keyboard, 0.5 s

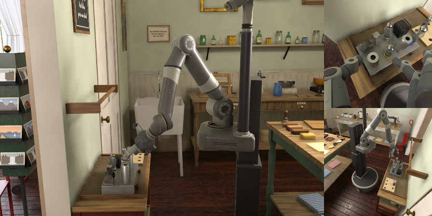R -167 565 1530, -60 71 37, 53 0 85, 72, tips 0 -49 175, 30 111 168, 0 46 178, -30 110 168. Base. Camera 1540, 0 20 98, 100 1 0

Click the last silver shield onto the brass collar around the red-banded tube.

> d80 r50 i1 e2 j1 z4 thumb 0 1 1 index 0 9 -7 ring 0 9 -7
